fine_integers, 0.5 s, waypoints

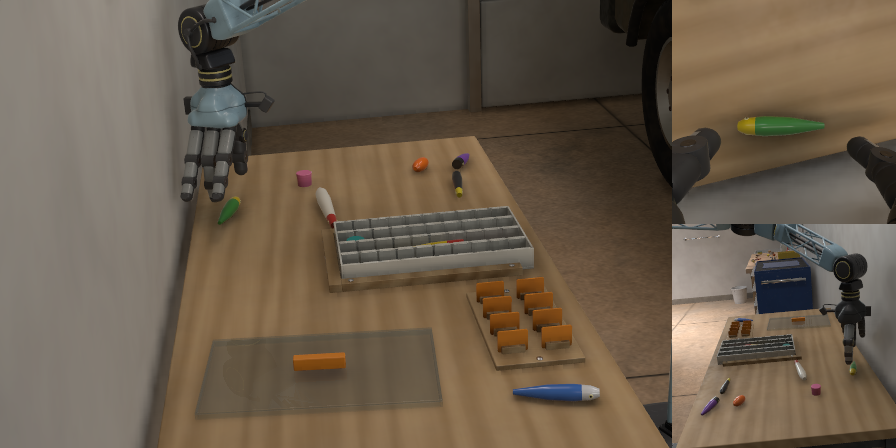R 731 -518 81, 0 1 -100, 66 75 1, 114, tips 0 -69 176, 30 125 157, 0 68 178, -30 122 160. Camera 1319 1208 723, -39 -84 -38, -89 45 -7
73094,-51751,8054,-11083,-29335,-199,11434,0,-6937,17619,3034,12509,15659,0,6826,17794,-3034,12160,15976

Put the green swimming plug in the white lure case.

73597,-52461,7945,-10563,-29540,9,11542,0,-7003,17608,3034,12518,15620,0,6846,17773,-3034,12536,15604
